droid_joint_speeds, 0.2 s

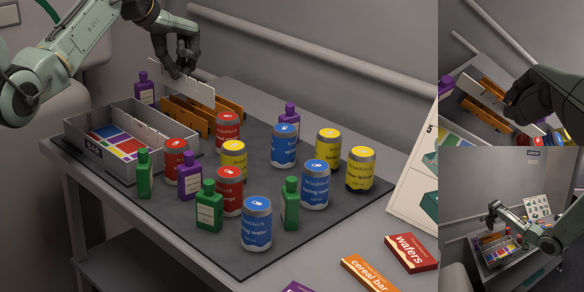R joints 4 19 95 -18 -75 18, 705 -97 1015, 5 -10 -99, 90 -42 9, 0, tips 20 47 148, 31 64 150, 8 64 149, -14 51 68. Torso joints 790. Camera -464 -716 1556, 80 36 -49, 40 -91 -1

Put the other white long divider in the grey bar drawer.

[-0.18, -0.48, 0.64, -0.11, -0.22, 0.09, 1.00, 0.000, 0.000, 0.000, 0.000, 0.000, 0.000, 0.000, 0.000, 0.000, 0.000, 0.000, 0.000, 0.000]
